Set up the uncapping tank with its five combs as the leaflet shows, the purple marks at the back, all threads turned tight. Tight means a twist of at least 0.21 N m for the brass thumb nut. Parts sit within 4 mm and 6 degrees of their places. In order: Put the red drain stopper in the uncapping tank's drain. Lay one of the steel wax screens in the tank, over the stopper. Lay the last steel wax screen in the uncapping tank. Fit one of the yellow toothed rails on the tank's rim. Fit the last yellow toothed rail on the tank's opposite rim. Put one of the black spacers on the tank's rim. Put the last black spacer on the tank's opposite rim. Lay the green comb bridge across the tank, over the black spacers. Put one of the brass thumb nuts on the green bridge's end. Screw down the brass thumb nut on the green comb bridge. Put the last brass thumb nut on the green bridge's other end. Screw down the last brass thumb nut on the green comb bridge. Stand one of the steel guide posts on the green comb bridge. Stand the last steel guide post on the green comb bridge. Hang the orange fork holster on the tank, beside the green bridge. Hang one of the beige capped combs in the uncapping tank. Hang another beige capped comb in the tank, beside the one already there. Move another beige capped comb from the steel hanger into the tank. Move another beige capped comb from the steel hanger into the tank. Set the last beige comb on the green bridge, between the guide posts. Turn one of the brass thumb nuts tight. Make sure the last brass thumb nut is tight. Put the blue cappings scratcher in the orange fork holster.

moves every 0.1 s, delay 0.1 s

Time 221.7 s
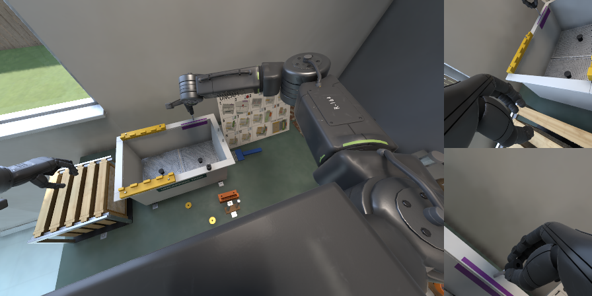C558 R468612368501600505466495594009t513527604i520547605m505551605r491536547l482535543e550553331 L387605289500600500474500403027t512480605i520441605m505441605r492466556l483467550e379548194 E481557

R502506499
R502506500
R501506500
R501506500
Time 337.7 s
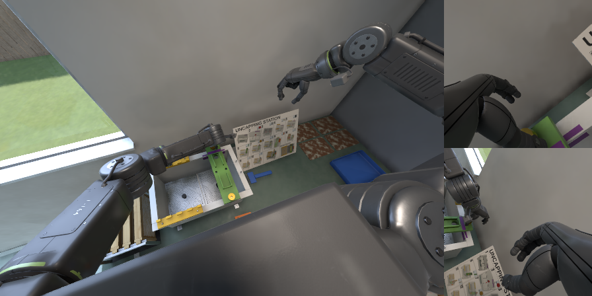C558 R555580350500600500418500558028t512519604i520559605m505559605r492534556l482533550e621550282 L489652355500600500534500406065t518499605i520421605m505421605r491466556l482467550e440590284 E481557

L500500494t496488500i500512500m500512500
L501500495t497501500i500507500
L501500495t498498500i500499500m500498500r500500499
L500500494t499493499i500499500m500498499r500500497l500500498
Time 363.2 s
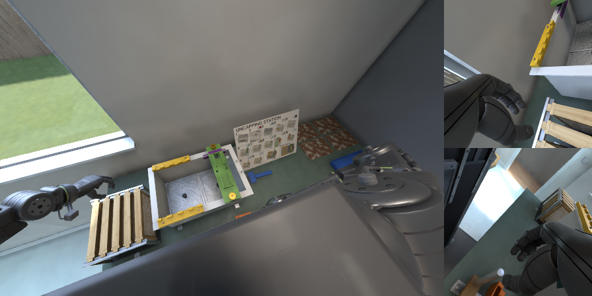C557 R531677263500600500406500467028t512519604i520560605m505559605r492534556l482533550e606586293 L389642291501600500472500404024t513479605i520442605m505442605r492466556l482467550e376559206 E481557

hold
R501500499
hold
hold
hold
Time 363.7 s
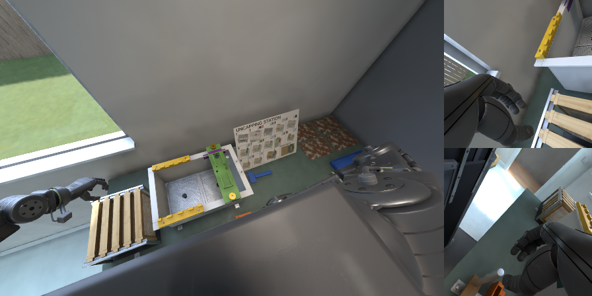C557 R531677263500600500406500467028t512519604i520560605m505559605r492534556l482533550e606586293 L386642290500600500474500404024t513479605i520442605m505442605r492466556l482467550e376559205 E481557

hold
R501501499 L502500499
L503500500
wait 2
L501499499
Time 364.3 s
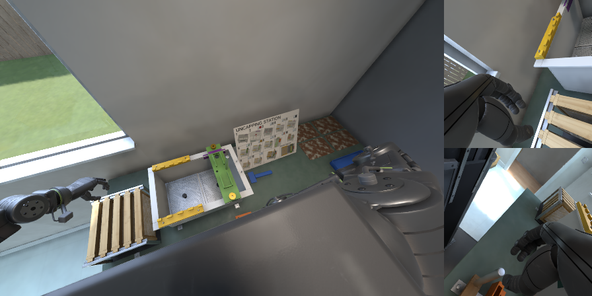C557 R531677263500600500406500467028t512519604i520560605m505559605r492534556l482533550e606586293 L387642290500600500474500404024t513479605i520442605m505442605r492466556l482467550e376559205 E481557

hold
R501501500
R501507500
R501514499500499500500
R501521499
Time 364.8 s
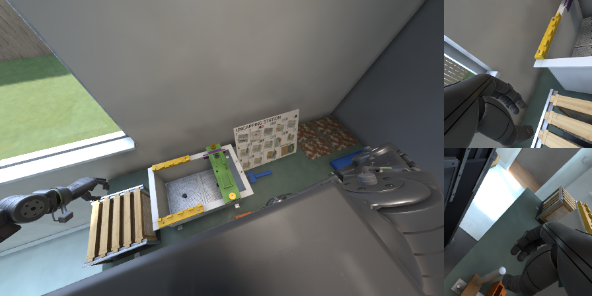C557 R531679263500600500406500466028t512519604i520560605m505559605r492534556l482533550e605588293 L387642290500600500474500404024t513479605i520442605m505442605r492466556l482467550e376559205 E481557

R502525499
R502524500
R502520499
R501513500
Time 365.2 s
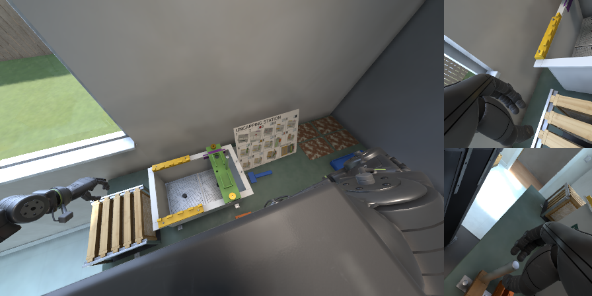C557 R532688263500600500406500466028t512519604i520560605m505559605r492534556l482533550e602592292 L387642290500600500474500404024t513479605i520442605m505442605r492466556l482467550e376559205 E481557

hold
hold
hold
Rt500504500i500496500m500495500
hold
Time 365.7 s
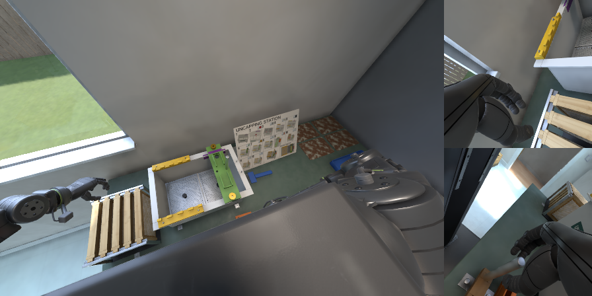C557 R532689263500600500406500466026t512520604i520559605m505558605r492534556l482533550e602593292 L387642290500600500474500404024t513479605i520442605m505442605r492466556l482467550e376559205 E481557

Rt500504500i500496500m500495500
Rt500503500i500496500m500495500
Rt500503500i500496500m500495500
Rt500503500i500496500m500495500
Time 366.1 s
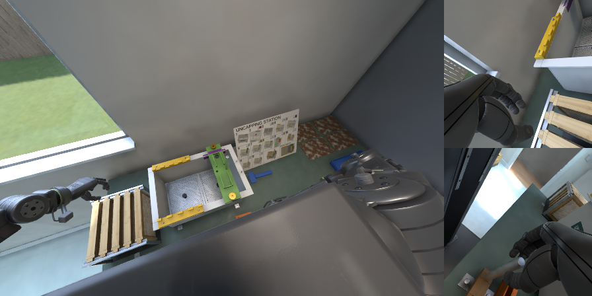C557 R532689263500600500406500466016t513524604i520554605m505551605r492534556l482533550e602593292 L387642290500600500474500404024t513479605i520442605m505442605r492466556l482467550e376559205 E481557

Rt500503500i500496500m500495500
Rt500503500i500496500m500495500
Rt500499500i500496500m500499499
Ri500496500m500500499
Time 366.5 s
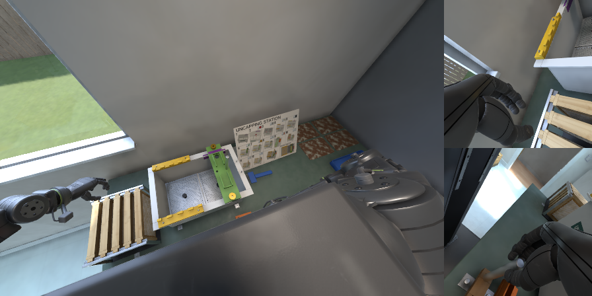C557 R532689263500600500406500466010t513526604i520549605m505548606r492534556l482533550e602593292 L387642290500600500474500404024t513479605i520442605m505442605r492466556l482467550e376559205 E481557

Ri500496500
Ri499495500
Ri499495500
Rt501506499i499499499m500498499r500500499
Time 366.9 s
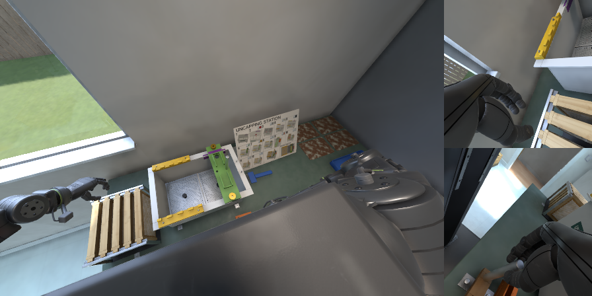C557 R532689263500600500406500466010t512524604i520545606m505548605r492534556l482533550e602593292 L387642290500600500474500404024t513479605i520442605m505442605r492466556l482467550e376559205 E481557

Rt501511497i499498498m500496498r500500497l501500498
Rt501508498i500500499m500497499
R501495499t500507498i499498499
R501488499t500508498i499496499m500495498r500500498l501500498
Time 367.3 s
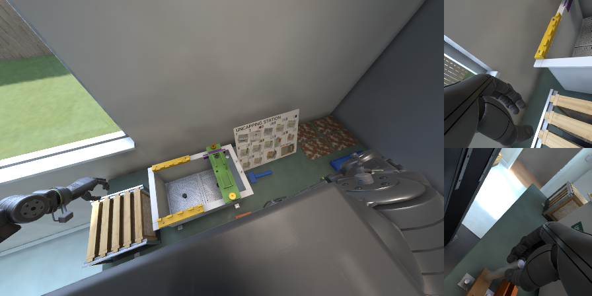C557 R532689263500600500406500466008t513527604i520545605m505548605r492534553l482533548e602593292 L387642290500600500474500404024t513479605i520442605m505442605r492466556l482467550e376559205 E481557

R501482499t500509498r500500498
R501480499m499494498r500500498l500500498
R500483499t500510497i499496498m499494497r500500498l500500498
Rt500511497i499495498m499493497r500500498
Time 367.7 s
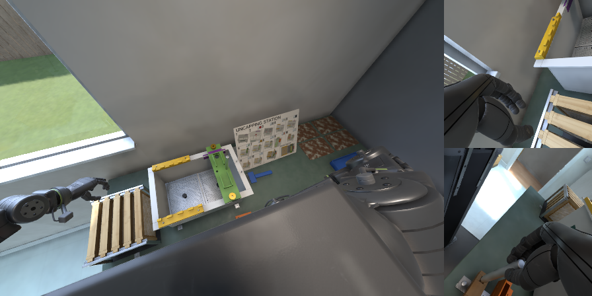C557 R532683263500600500406500466007t513527604i520545605m505548605r492534551l482533545e604589293 L387642290500600500474500404024t513479605i520442605m505442605r492466556l482467550e376559205 E481557

Rt501513496i499495498r500500498l500501498
Ri499495498m500492497r500501498
Rm500492496
Rl500501499
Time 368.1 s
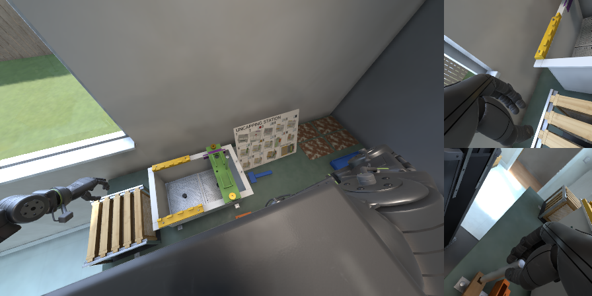C557 R532682263500600500406500466006t513528604i520544605m505548605r492534548l482534544e605589293 L387642290500600500474500404024t513479605i520442605m505442605r492466556l482467550e376559205 E481557

R502495502501498501500t500513496r500501499
R503488506501495501500
R505477514500491500500
R506465522500486500500
